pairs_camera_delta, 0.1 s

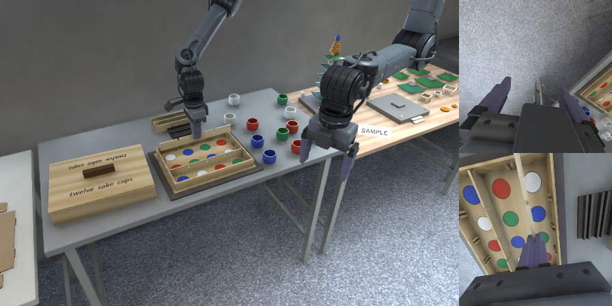R -121 -68 1211, 1 79 61, -45 -54 71, 3. L 225 29 786, 0 79 61, -78 -38 50, 94. Base. Camera 770, 0 -79 -61

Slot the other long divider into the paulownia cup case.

R: position x=+9 y=+19 z=-9 grip=-3 | L: position x=+0 y=+0 z=+0 | base forward=+0 left=+0 turn_left=+0.0
